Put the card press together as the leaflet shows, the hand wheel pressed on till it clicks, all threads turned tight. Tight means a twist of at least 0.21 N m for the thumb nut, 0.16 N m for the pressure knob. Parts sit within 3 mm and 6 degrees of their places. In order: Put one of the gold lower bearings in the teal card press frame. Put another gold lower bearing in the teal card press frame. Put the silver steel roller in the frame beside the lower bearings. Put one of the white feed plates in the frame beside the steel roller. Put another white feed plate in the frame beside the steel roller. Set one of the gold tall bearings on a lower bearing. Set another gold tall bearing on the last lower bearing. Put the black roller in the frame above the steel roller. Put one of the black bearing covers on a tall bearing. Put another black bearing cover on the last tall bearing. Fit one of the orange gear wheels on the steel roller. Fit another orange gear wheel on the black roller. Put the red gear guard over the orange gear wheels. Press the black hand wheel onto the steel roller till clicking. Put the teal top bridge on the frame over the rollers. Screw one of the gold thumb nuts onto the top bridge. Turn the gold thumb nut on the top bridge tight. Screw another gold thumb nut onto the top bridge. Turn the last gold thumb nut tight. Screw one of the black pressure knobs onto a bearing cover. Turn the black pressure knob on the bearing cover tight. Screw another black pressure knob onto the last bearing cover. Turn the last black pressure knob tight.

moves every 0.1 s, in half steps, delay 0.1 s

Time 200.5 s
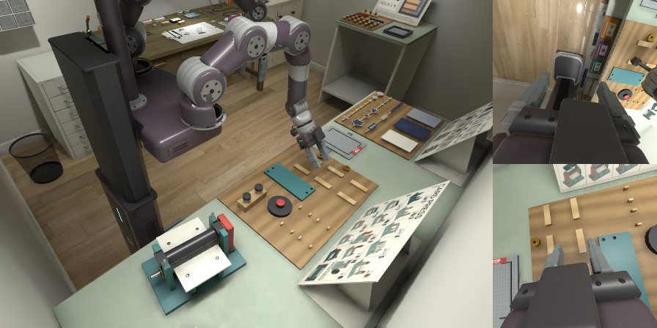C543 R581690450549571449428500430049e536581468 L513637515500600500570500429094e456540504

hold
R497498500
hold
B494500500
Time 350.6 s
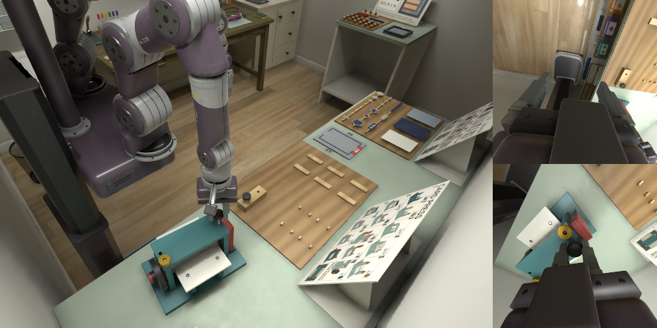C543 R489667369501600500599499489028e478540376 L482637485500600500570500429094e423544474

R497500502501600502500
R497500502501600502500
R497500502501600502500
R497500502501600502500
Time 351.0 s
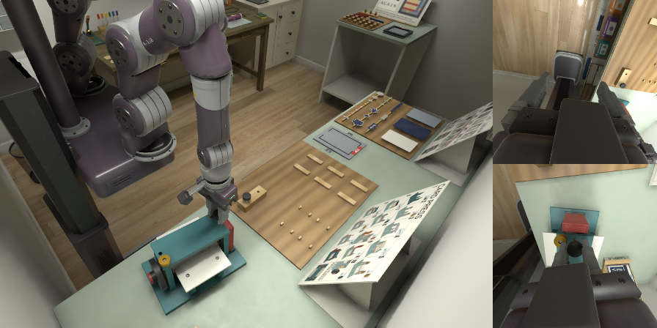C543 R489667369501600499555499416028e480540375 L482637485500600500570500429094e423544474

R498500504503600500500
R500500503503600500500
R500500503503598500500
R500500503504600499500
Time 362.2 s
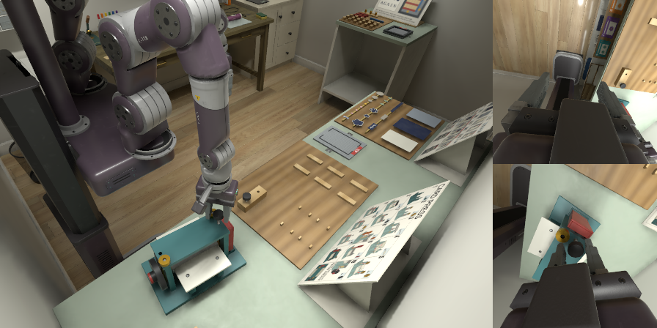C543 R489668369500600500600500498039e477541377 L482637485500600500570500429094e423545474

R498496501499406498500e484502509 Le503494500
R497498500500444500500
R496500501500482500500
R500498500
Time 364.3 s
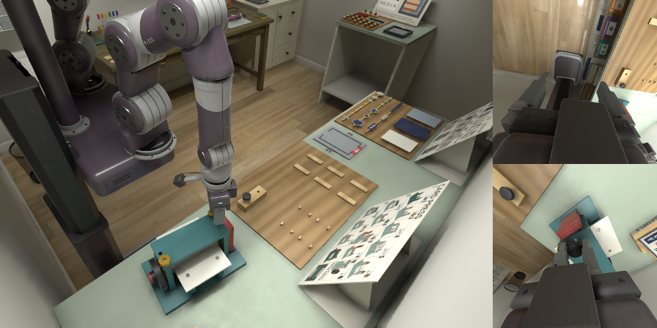C543 R489667369501600499500499400028e480540375 L482636485500600500570500429094e424544474

R500498503504600499500
R502498503504598499500
R502498503504600499500
R502498503503602498500
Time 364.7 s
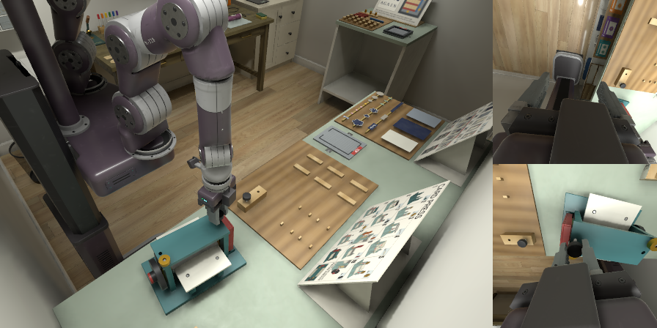C543 R489668369500600499430499429028e481540375 L482637485500600500570500429094e424544474

R502498503503600498500
R504498502503598498500
R504498502503600498500
R504498502502600496500
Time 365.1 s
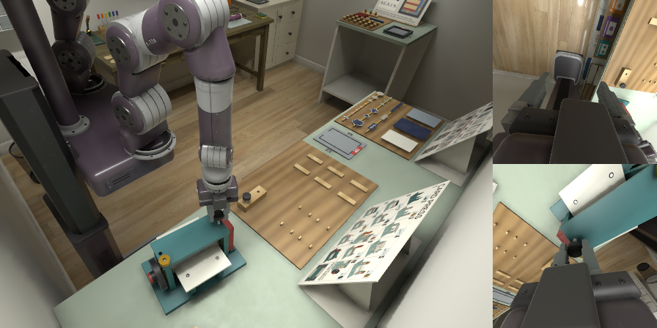C543 R488668369499600499400499499028e481540374 L482637485500600500570500429094e424544474

R506496501502600496500
R506496501502600496500
R506496501502600496500
R506496501500600497500
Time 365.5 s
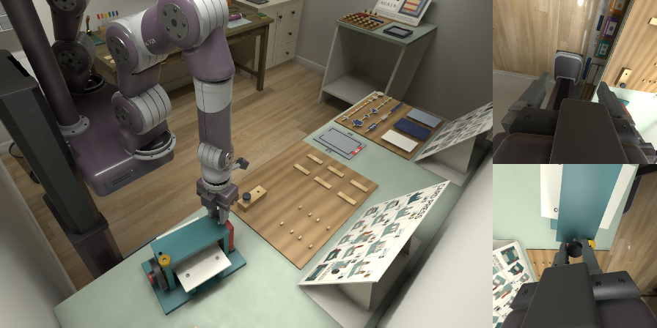C543 R488668369500600500436500577028e481541374 L482636485500600500570500429094e424544474

R507496500500600497500
R507496500502600499500
R506496498502598499500
R506496498502592496511
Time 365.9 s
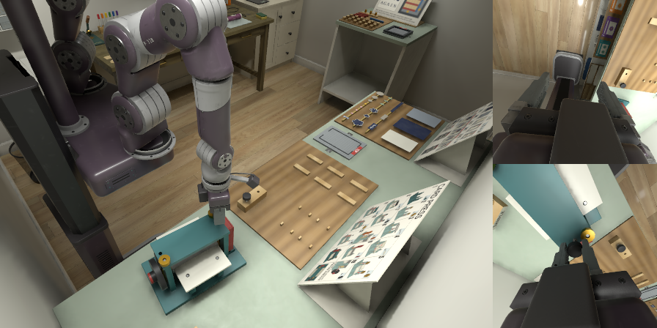C543 R488668370499600500499500600028e481541375 L482636485500600500570500429094e424544474

R506496498502558496500
R500498500502512499500
R498500501500458500500
R498498501499416498500
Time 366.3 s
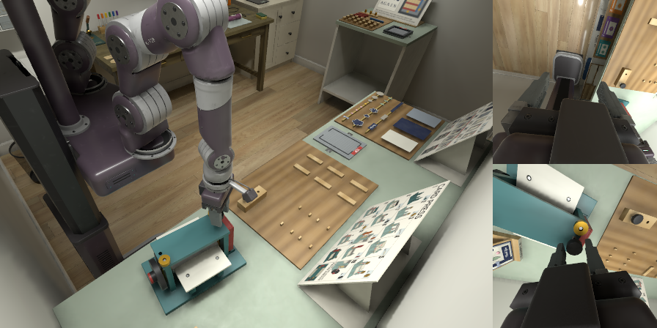C543 R489668369500600500528500596039e481540374 L482637485500600500570500429094e424544474

R497498502497400500500
R497498502497398500500
R497498502499400498500
R497498502499400498500
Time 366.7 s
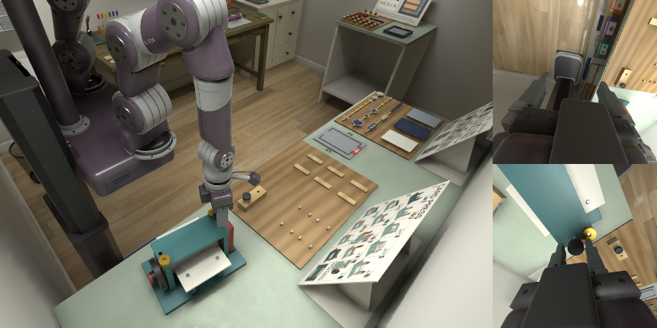C543 R489667369501600500454501589039e480540375 L482637485500600500570500429094e424544474

R496498501498400501500
R496498501498400501500
R497500502499398498500
R497500502499398498500
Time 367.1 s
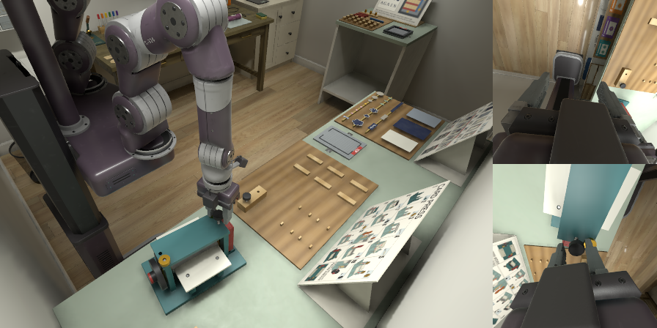C543 R489667369501600500405501530039e480540375 L482637485500600500570500429094e424544474

R496498501497400500500
R496498501497400500500
R496498501498402501500
R496498501500400500500
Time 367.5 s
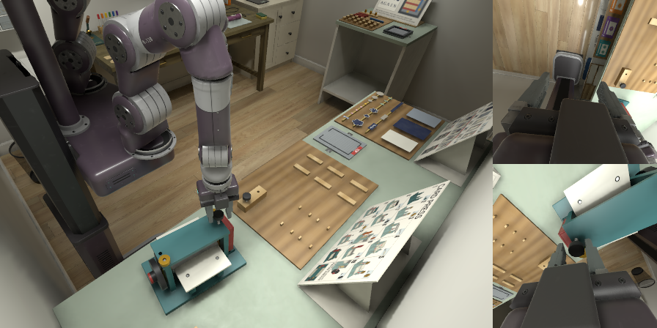C543 R489667369501600500412501453039e480540375 L482637485500600500570500429094e424544474

R497500502500400500500
R496500501497400500500
R497498500497400500500e504500499 Le500502500
R497498500499400498500e503500498
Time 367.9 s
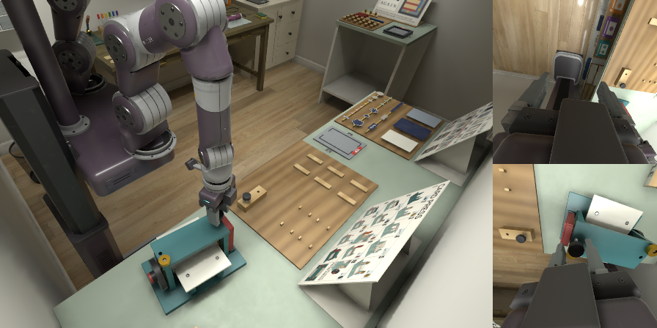C543 R489667370501600500471500404039e480540375 L482637485500600500570500429094e424544474

R496500501500402500500
R496498501500400500500
R496498501499398498500
R496498501497400500500
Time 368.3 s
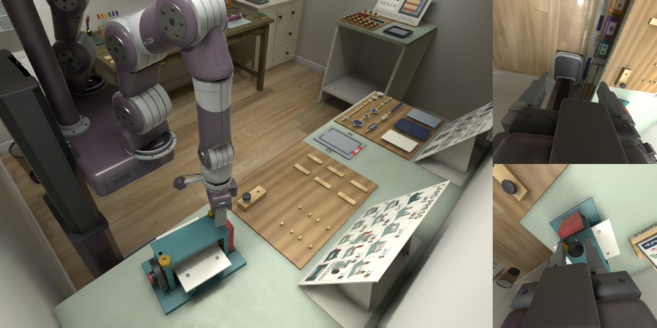C543 R489667369501600501555500416039e479541375 L482637485500600500570500429094e423544474

R496498501497400500500e496502505 Le500498500
R497500500499402498500
R497498500500400500500e483504510 Le500498500
R497498500500398500500
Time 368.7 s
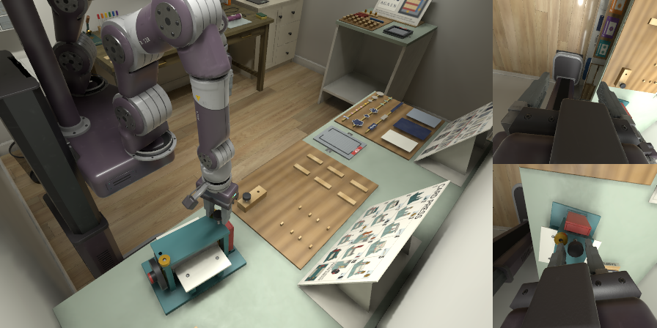C543 R489667370500600500598500480039e477541377 L482636485501600500570500429094e424544474

R497498500499400498500
R498498501500408500500
R498498501500444500500
R498498501500482500500
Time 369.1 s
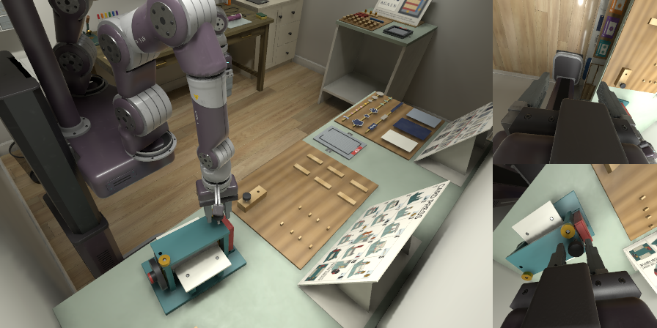C543 R489667370500600500592500540039e476541377 L482637485500600500570500429094e424544474

hold
hold
R497500500502502499461
R497500500502508499500
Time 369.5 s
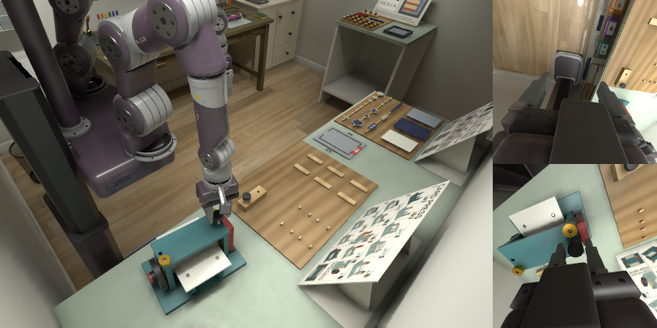C543 R489667370500600500590499543029e476541377 L482637485500600500570500429094e424544474

R497498500500540500500
R497498500500576500500
R497498500500594500500
R496498501500596500500
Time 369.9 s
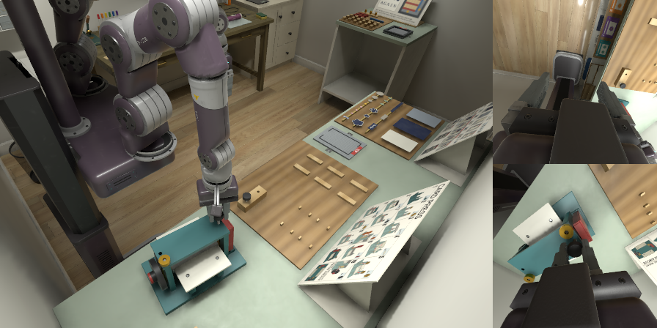C543 R489667370501600501600499494028e477541376 L482637485500600500570500429094e424544474

R496500501498594501500
R496500501501594502500
R496500501501594502500e497502500 Le500498500
R496500501501594502500
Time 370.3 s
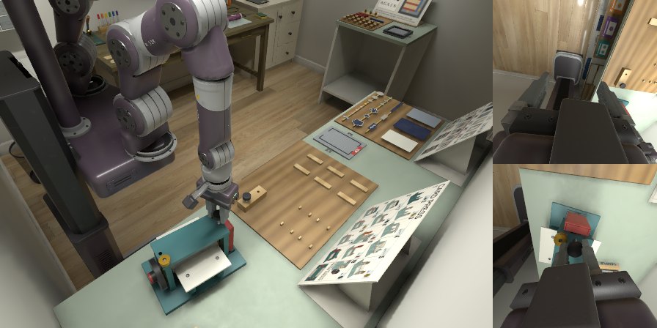C543 R489667369501600500577499436028e479541376 L482637485500600500570500429094e424544474

R497500502501594502500
R497500502503594500500
R498500501503594500500
R500500503503594500500
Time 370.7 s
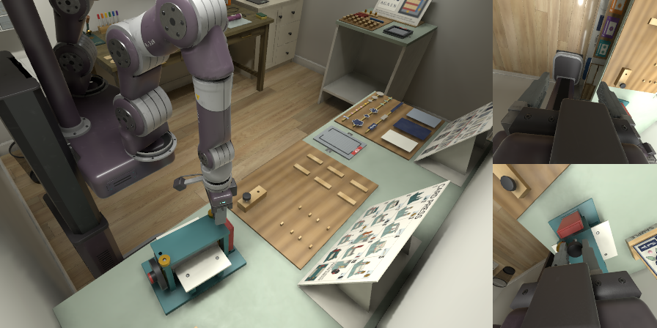C543 R489667369501600500515499401028e480541375 L482637485500600500570500429094e424544474

R500500503503594500500
R500500503503592500500
R500500503504578499500
R500500503504566499500
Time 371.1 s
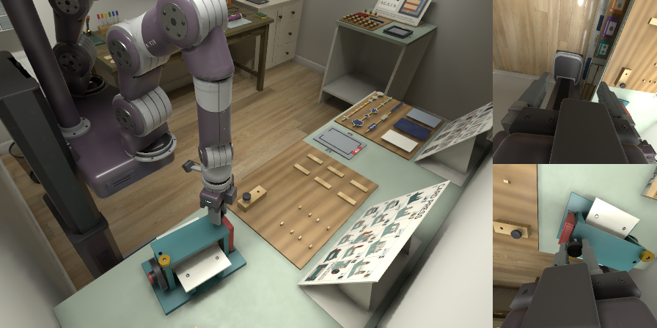C543 R489668369500600499447499415028e480540375 L482637485500600500570500429094e424544474

R501500504504562499500
R501500504503560498500
R502500503503560498500
R502500503503560498500
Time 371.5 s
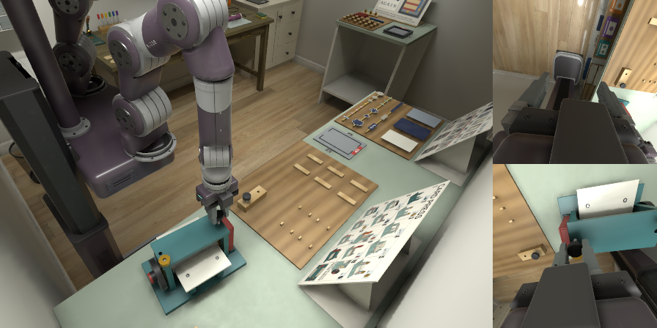C543 R489668369500600499414500449028e481541375 L482637485500600500570500429094e424544474

R502500503503560498500
R502500503503556498500
R498498501500476500500
hold
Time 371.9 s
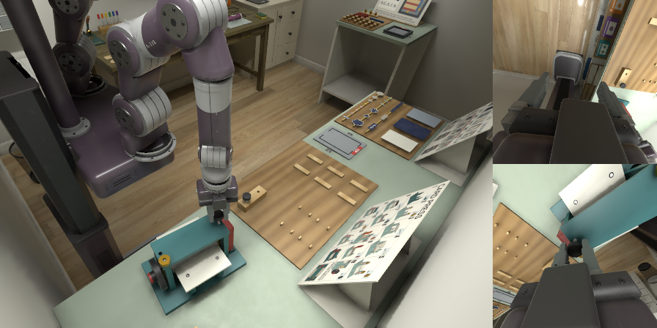C543 R489668369500600500402500482028e481540374 L482637485500600500570500429094e424544474

hold
hold
hold
R498498501500508500500
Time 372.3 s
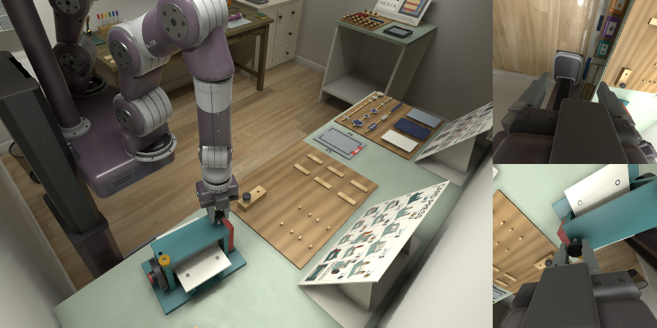C543 R489668369500600500406500466028e481540374 L482637485500600500570500429094e424544474

R498498501500518500500
R500498503499524498500
R500498503500522500500
R500498503500514500500
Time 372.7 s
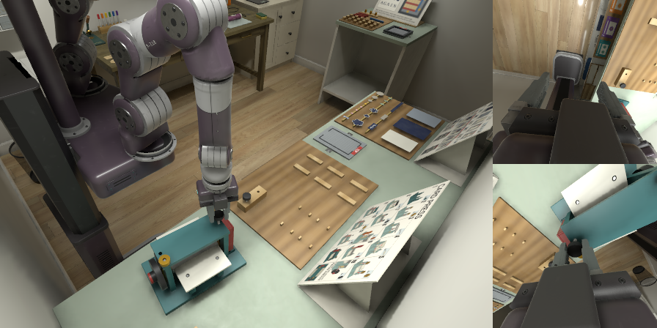C543 R489668369500600499402500478028e481541375 L482636485500600500570500429094e424544474

hold
hold
R498498501500500500500
hold
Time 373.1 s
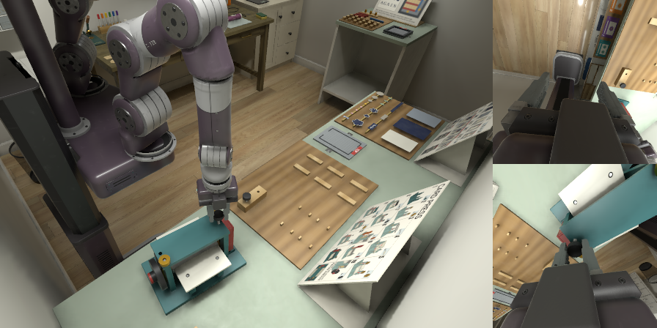C543 R489668369500600499402500482028e481541375 L482637485500600500570500429094e424544474

hold
hold
R498498501500500500510
hold
hold
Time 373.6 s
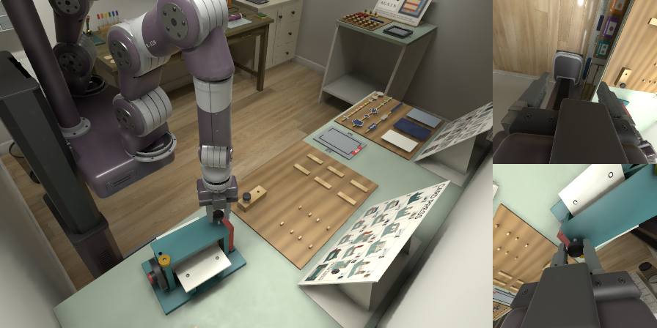C543 R489667369500600499402500482038e481540375 L482637485500600500570500429094e424544474

hold
hold
R497498502500502500500
R496498501
hold
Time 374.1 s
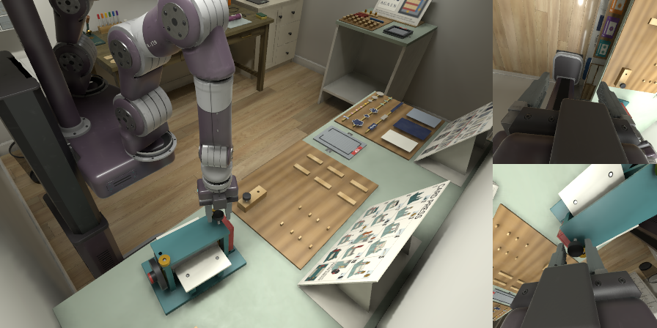C543 R489667369500600499402499483038e481540375 L482637485500600500570500429094e424544474

hold
R496500501
hold
R496498501498500501500
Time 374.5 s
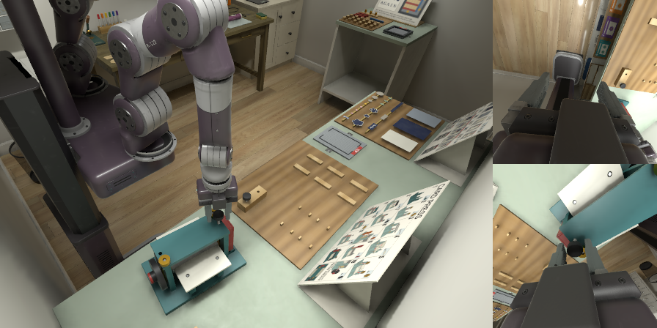C543 R488668369500600499402499483038e480541375 L482637485500600500570500429094e424544474

Re508498497
R497496500e504498495
R498486501
R500476503
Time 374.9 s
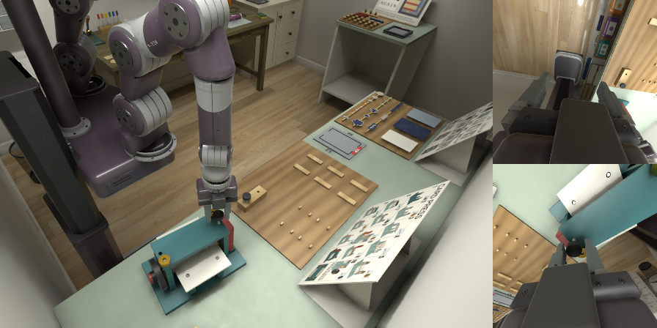C543 R488667369499600498402499483038e481539375 L482637485500600500570500429094e424543474

R498472504502498499500
R500472507
R500472503498498501500e479478518
R497472500e469480522
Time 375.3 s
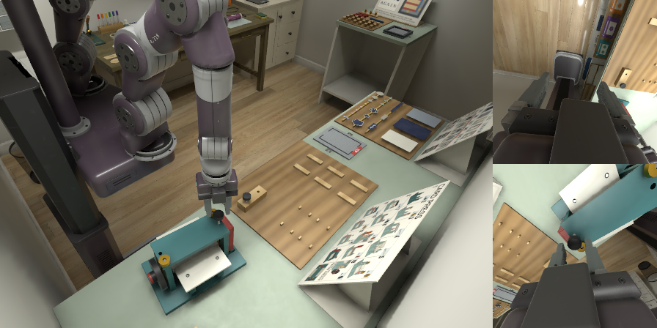C543 R489661370500600499402499482038e480533376 L482637485500600500570500429094e424543474

R507478520500488503500e476488532
R525490558504468505500e490498554
R542500598507450503510e535504569
R551514618508440501500
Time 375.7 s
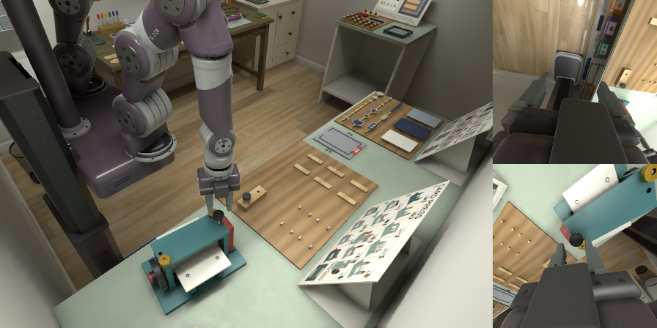C543 R491659375498600497405497470038e481533385 L482637485500600500570500429094e424544474

R546528598504446499500e566526561
R537538589503450500500e562536561
R535536589503450500500
R533536587504452499500
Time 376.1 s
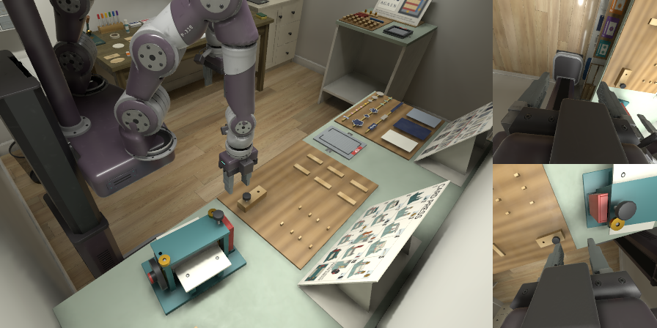C543 R502664397497600498425496434048e493538400 L482637485500600500570500429094e424543474

R529548578504458499500e550548562
R522568558504468499500
R512578533503480498500
R502572513
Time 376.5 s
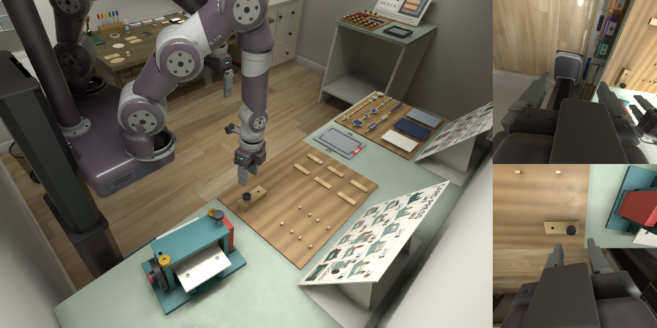C543 R509676412496600499447497415048e504551411 L482637486500600500570500429094e424544474

R494550502500498497500
R492520499e468528493 Le501498502
Re479508495
Re493502497
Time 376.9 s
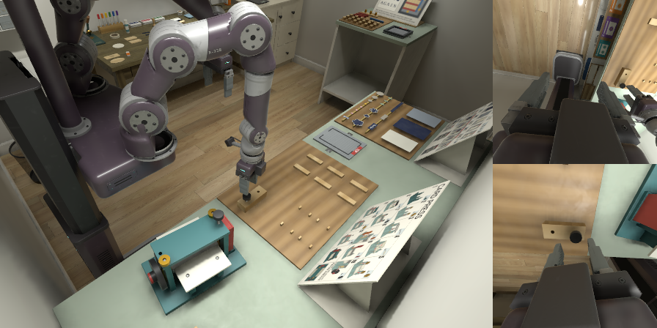C543 R509685413498600499448498414048e501558411 L482637485500600500570500429094e424543474

Re499502498
Re498504497
hold
hold
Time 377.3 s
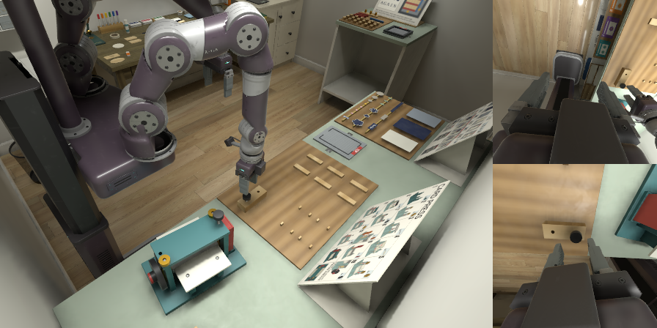C543 R509685413498600499448498414048e501558411 L482637485500600500570500429094e424543474

R483528493498500501500
R479558488500498500500 Le508490504
R487556492
R495544496
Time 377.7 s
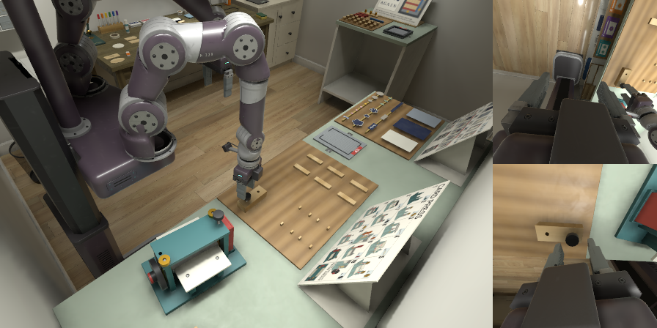C543 R506694411497600499449498414048e500568410 L482636485500600500570500429094e425542474

R497532500
R497520500
R496510501
hold
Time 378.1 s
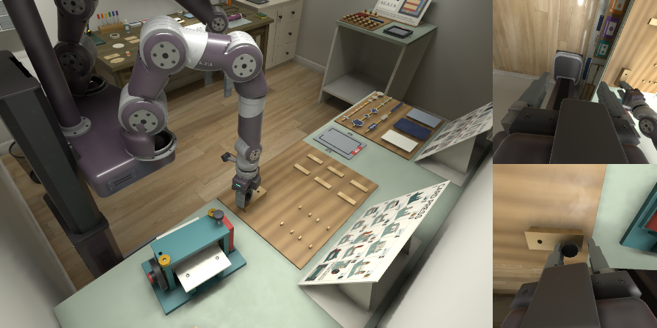C543 R506701411497600499449498414048e499574410 L482637485500600500570500429094e425542474

hold
hold
R500498500500500500460
R497498500500500500460
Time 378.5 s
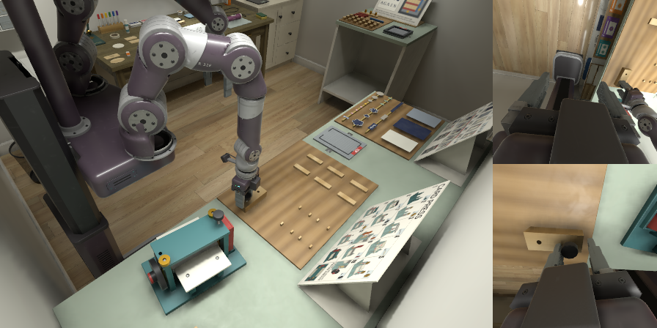C543 R506701411498600499449498414047e499573410 L482637485500600500570500429094e425542474

R497498500500500500460
R493498497500500500490
R493498497500500500490
R493498497500500500490
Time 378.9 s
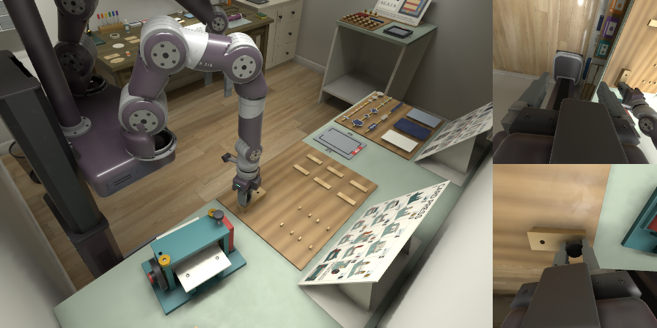C543 R507701411498600499449498414028e499573410 L482637485500600500570500429094e425542474

hold
hold
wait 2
R493464497 Le505496504
R493428497
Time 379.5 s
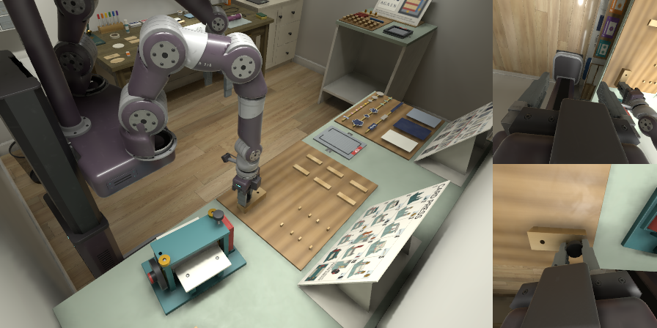C543 R507698411498600499449498414028e499570410 L482637485500600500570500429094e425541474

R494414499
R494418502
R497428502
R497446500
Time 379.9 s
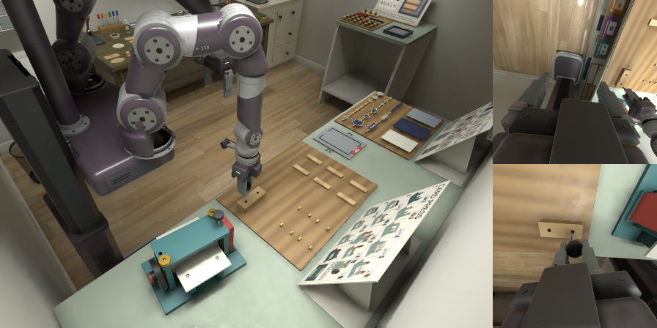C543 R506680411498600499449498414028e498553410 L482637485500600500570500429094e425541474

R496470498501500502500
R494490499
hold
hold
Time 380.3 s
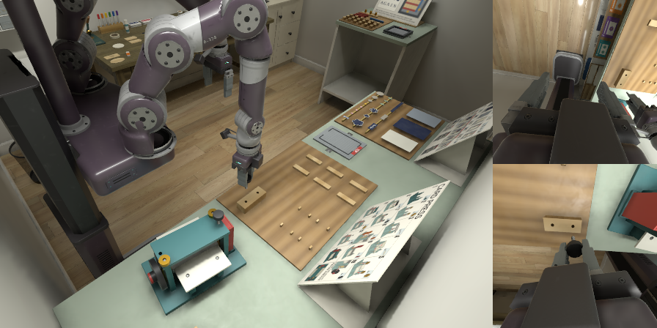C543 R506676411498600499449498414028e500549410 L482637485500600500570500429094e425541474

hold
hold
hold
R499498498
